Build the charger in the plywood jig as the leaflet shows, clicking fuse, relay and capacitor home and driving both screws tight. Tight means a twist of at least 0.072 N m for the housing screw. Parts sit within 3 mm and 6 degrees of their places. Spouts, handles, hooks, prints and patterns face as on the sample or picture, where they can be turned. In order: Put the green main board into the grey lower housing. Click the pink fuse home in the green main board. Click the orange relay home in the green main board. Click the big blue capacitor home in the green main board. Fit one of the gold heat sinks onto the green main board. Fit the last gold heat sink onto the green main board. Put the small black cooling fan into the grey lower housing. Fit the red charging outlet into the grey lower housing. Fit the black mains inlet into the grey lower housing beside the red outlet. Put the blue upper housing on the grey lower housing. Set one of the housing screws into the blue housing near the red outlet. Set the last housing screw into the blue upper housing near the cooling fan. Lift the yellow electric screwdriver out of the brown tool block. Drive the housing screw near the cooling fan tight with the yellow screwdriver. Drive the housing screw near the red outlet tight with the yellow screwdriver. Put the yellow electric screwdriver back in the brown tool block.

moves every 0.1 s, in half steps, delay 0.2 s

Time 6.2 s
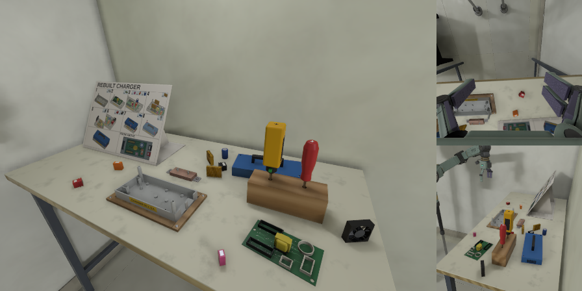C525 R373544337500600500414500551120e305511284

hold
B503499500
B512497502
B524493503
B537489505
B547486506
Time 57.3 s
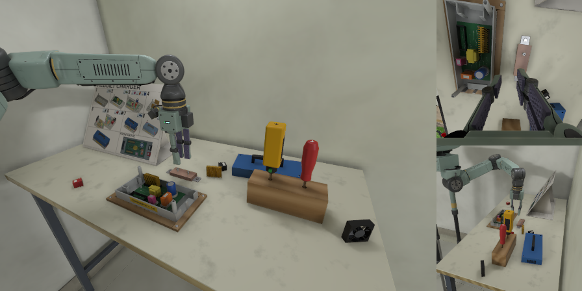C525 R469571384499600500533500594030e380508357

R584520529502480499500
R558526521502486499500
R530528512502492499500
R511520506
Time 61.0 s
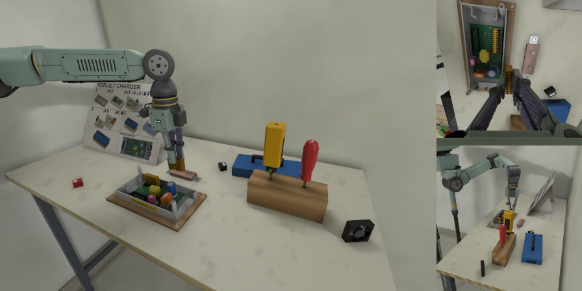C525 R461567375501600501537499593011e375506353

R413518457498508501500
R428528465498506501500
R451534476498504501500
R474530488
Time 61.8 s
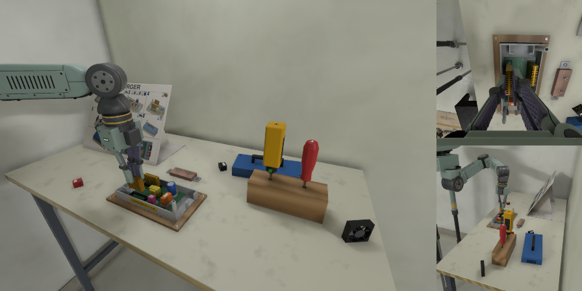C525 R437574363500600500544500590011e351512335

hold
R499504498
R498512496
R499524498502502499500
R500532500
R500532500500500500500
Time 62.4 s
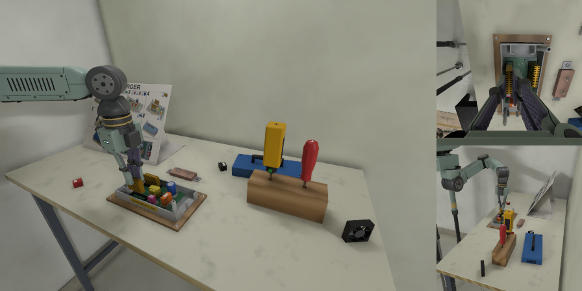C525 R437576363500600500544500590011e351512335

R500526500
R500516500
hold
hold
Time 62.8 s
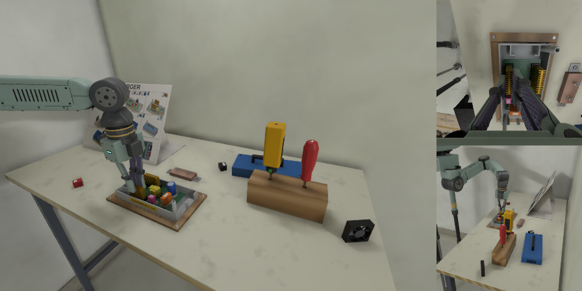C525 R437582363500600500545500589011e350515336

hold
hold
R500502500500500500510
R500502500500500500509
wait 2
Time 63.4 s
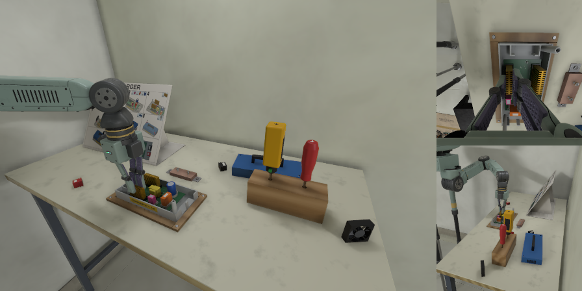C525 R437582363501600500545500589012e350515336

hold
hold
R500482500
R502464499500502500500
R514452493500512500500
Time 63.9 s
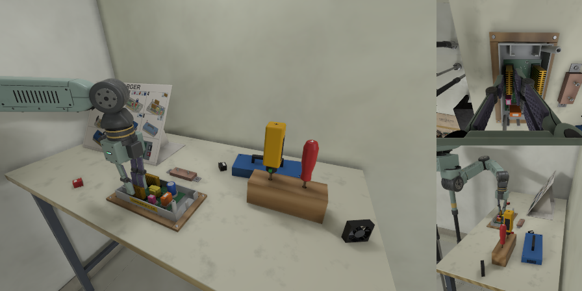C525 R437582363500600500545500589020e350515336

R535450486500524500514e525484521
R567458473500544500500e549490548
R590470462500562500500e573492565
R601480457500572500500e587494572
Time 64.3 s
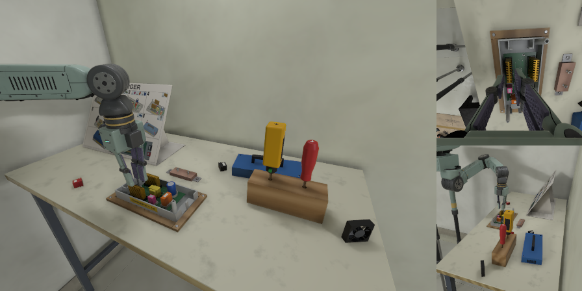C525 R440573361501600500552499585021e353511337

R603486456500574500500e599498571
R605490455500576500500e605502568
R607492454500578500500e613506562
R605494455499576498500
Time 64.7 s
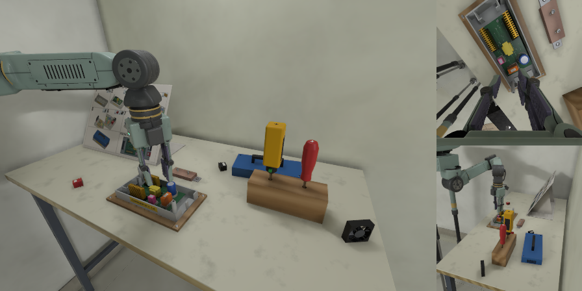C525 R460568353500600500587500550034e370510352

R604494454499578498500
R604496453499578498500
R604496454499578498500
R604498458499574498500
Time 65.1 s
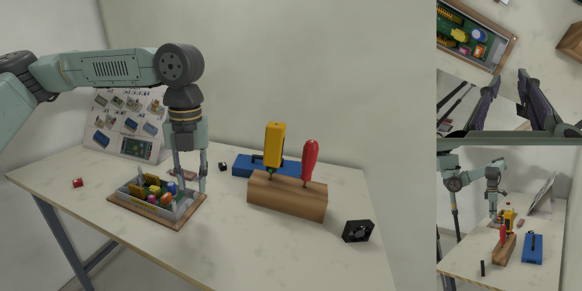C525 R486566342500600500599500487034e402511365

R607498461501574497500
R607502465502568499500e618516498
R607504470502564499500e617520490
R611504477499558498500
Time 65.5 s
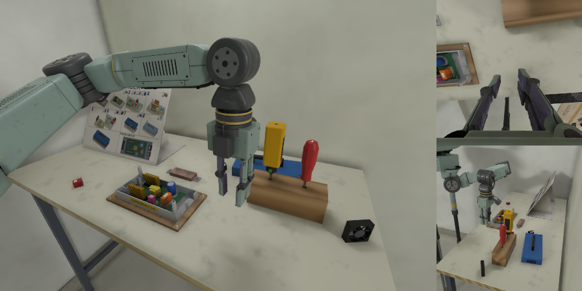C525 R506566334500600500581500442034e422512366

R611506483499554498500
R614508489501548497500
R612510494501540497500
R615514499501536497500
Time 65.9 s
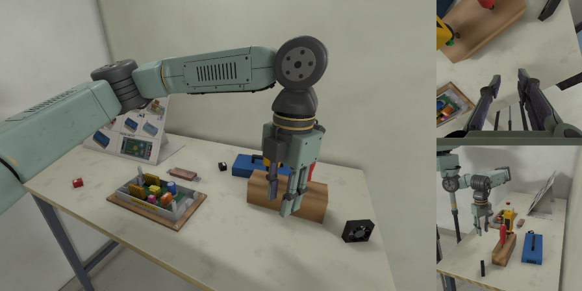C525 R530566328499600499548500412034e447516362

R614516504501534497500
R609520506501530497500
R598522507501526497500
R571524506501520497500
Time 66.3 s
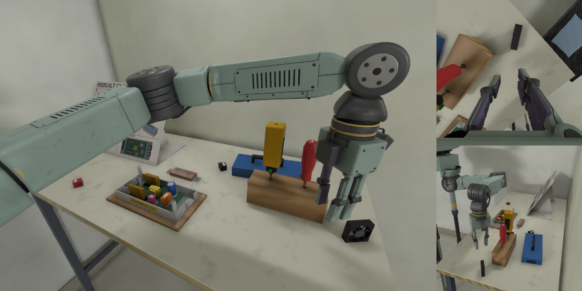C525 R553569327499600500521500402034e468519352

R545522506501512497500
R520514506501504497500
hold
hold
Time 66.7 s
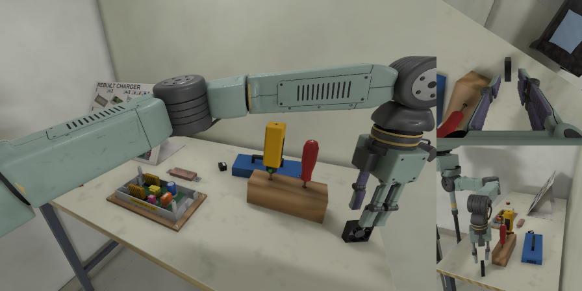C525 R569574327499600500506500400034e481522342

R499500503
hold
hold
R499506503
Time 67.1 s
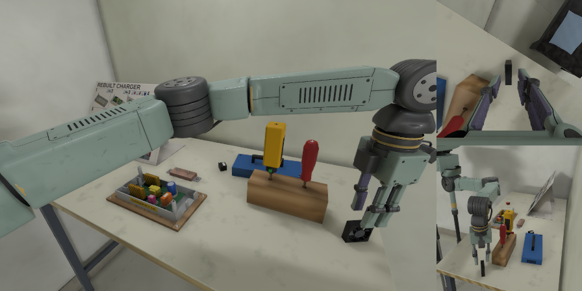C525 R570574328500600500505500400034e481523342

R499514503
R499516503
R501516502
R501522502
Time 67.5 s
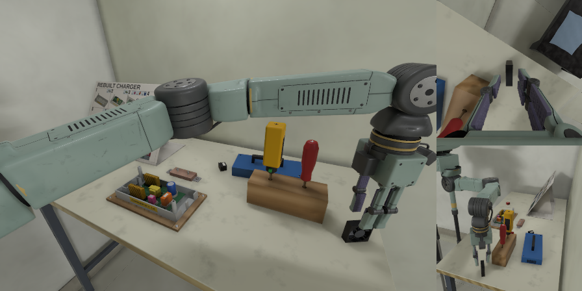C525 R570576328500600500506500400034e481523342

R500528500
R500528500
R500524500500500500466
R500514500
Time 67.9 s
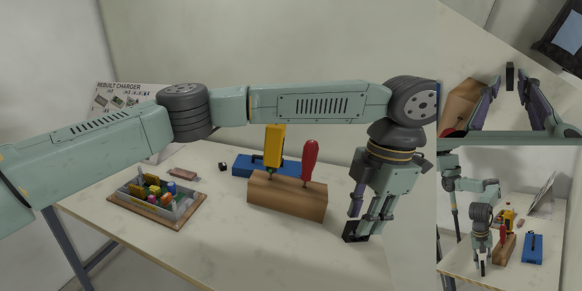C525 R570581328500600500506500400034e481526343

R500506500
hold
hold
hold
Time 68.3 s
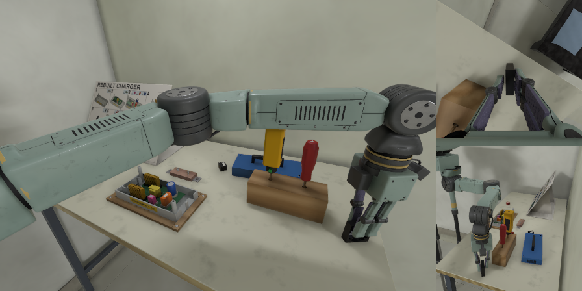C525 R570584328500600500506500400017e481527343

hold
hold
R500484500
R496466500
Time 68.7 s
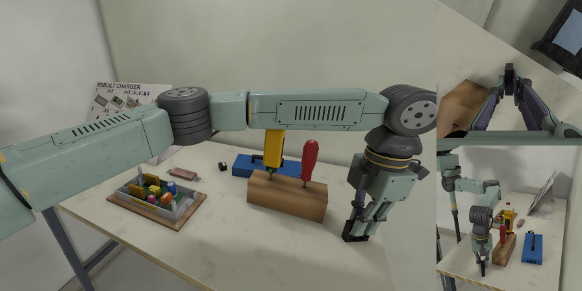C525 R570584328500600500506500400015e481527343

R481444502500504500500
R460436503500508500500
R432446505500514500500
R405462509500520500500
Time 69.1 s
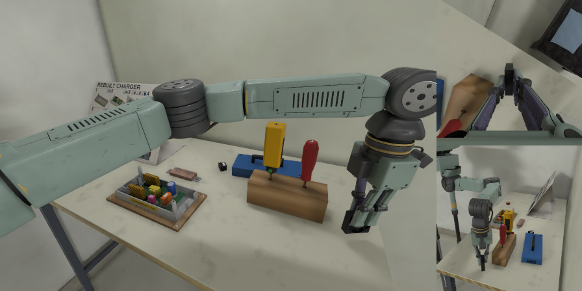C525 R567576329500600500504500400014e480524344

R393478512499524503500e411494559
R390488514499528503500e409504556
R388492515499532503500
R389490517499534503500
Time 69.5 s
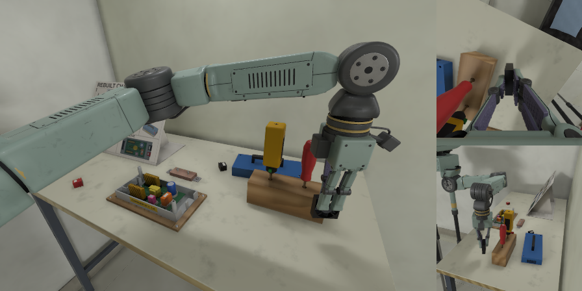C525 R548568331501600501489501401014e464519355

R388490519497538504500
R390490520499540503500
R389490521499540503500e392484520
R388490521499542503500e391480511
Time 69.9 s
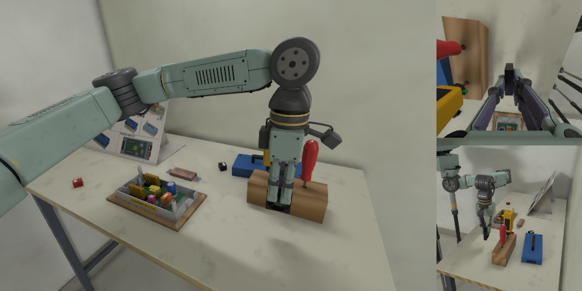C525 R524566334501600500463501407014e443520365

R391488522499542503500
R389488523499542503500e383492500
R388490524498544501500e378486489
R389488523498544501500e381496483
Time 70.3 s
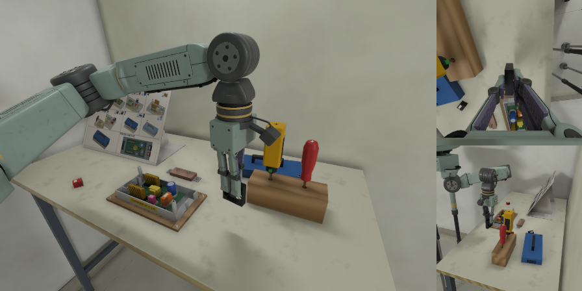C525 R501563339501600501437501422014e420518368

R388488526499546503500e378490471
R391490527499546503500e381494463
R394492528499546503500e383492453
R393492530500546500500e383490440
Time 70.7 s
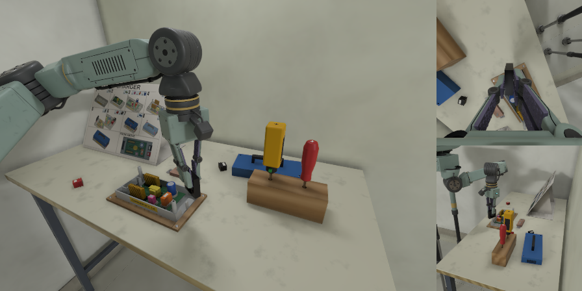C525 R477561344501600500416501446014e393516364

R390494534500548500500e383492429
R394496538501550502500e395494426
R397502544499552503500e406496422
R402508550499552503500e420508429
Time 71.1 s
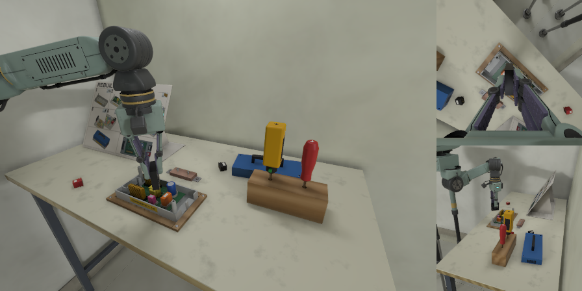C525 R455560351501600500402501478014e368515352

R419518562500554500500e443512445
R433530573500556500500e463514462
R450540577503550501500e480528485
R461550573503544501500
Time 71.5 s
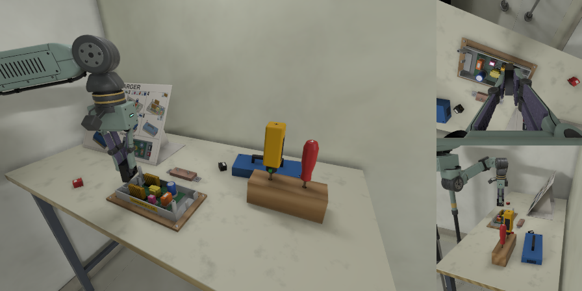C525 R435562362501600499401501517014e351516337

R478546552503530501500
R491538528501518502500
R499520512
R502508504
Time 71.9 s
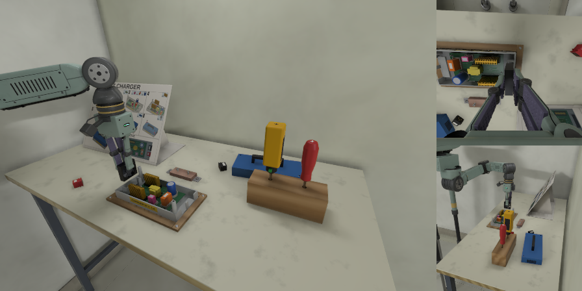C525 R428572375501600499410501543014e348524335

R501502502502500499500
hold
R500498500
hold
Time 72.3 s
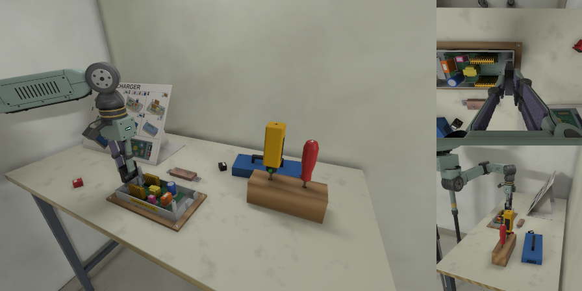C525 R428574376500600500411500545014e348525336

hold
hold
R499508498497500499500
R499518498496500497500
R500522500
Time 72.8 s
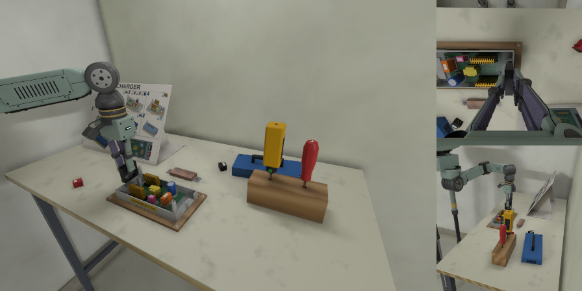C525 R428573376500600500411500545014e348525336

R500524500
R500524500
R500524500
R500522500
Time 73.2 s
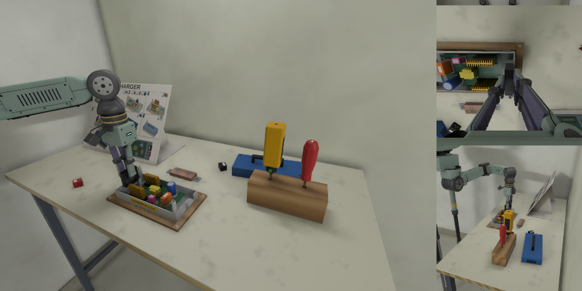C525 R428578376501600498411502545014e347528336

R499520498
R500512500
hold
hold
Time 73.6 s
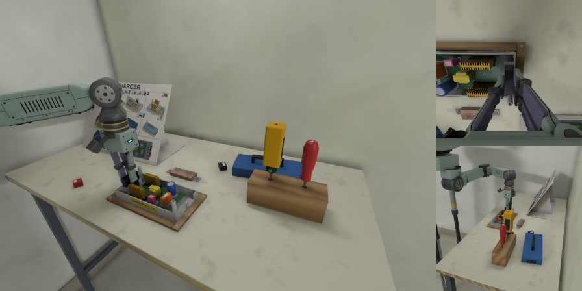C525 R428583376501600499411502545014e347530336

hold
hold
R500500500500500500510
R500500500500500500509
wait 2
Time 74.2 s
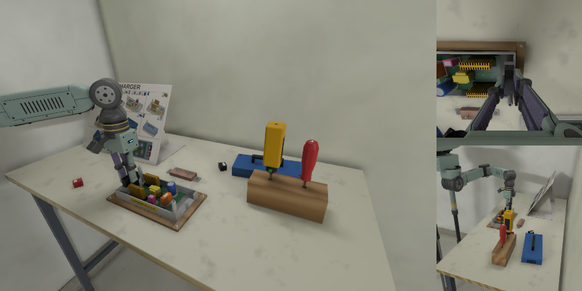C525 R428583376502600499411502545017e347531336

hold
hold
R500484500
R498466501
R492448502500496500500
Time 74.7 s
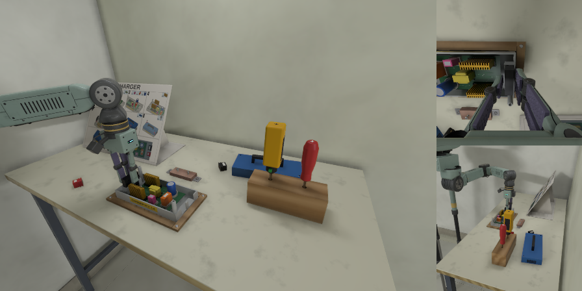C525 R428583376502600499411502545023e347531336

R481444502500490500517
R451460508500472500500
R421484510498454501500
R399502514498440501500
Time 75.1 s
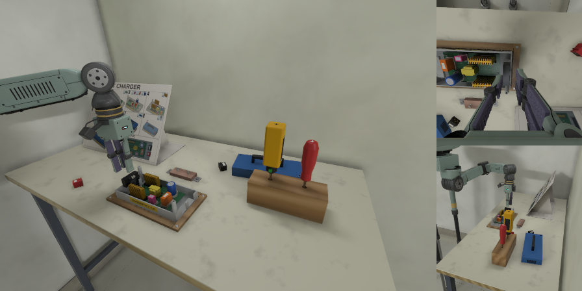C525 R425572376502600499408502540028e346526334

R391514518501434502500
R388520519501428502500
R392520520499428503500
R394526519499428503500
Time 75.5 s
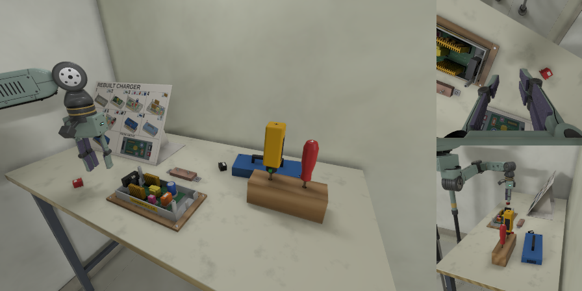C525 R401574380502600500401502490040e336526318

R406530515501434502500
R438532509501456502500
R465532505501476502500
R488522503501492502500
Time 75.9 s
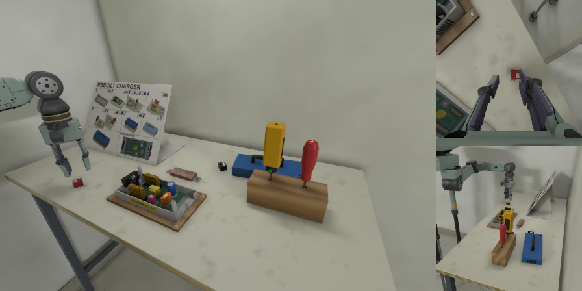C525 R383579383501600500414501449040e333527309

R498508501501498502500
hold
hold
hold
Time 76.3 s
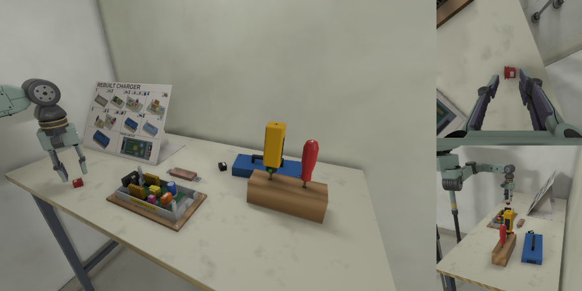C525 R380583383500600500418500443040e332529307

R501506497
R500512496
R500514496500498500500
R503514496
R501518497
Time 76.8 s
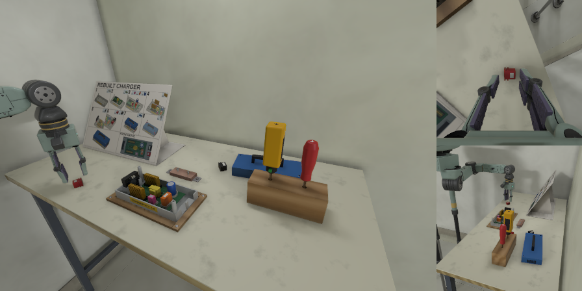C525 R380584383500600500417500444040e332529307

R500522500
R500522500
R500518500500500500460
R500510500
